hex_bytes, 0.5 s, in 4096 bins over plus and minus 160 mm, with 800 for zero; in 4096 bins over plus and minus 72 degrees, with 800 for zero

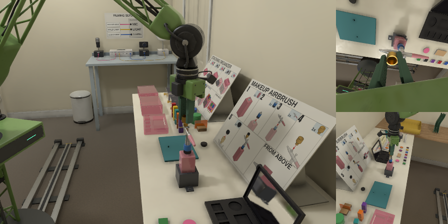R 54 316 711, 0 100 0, 56 0 -83, 25. Base. Camera 515, 0 37 93, 100 0 0

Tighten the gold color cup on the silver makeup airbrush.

800800800801800B6BFFF800800800
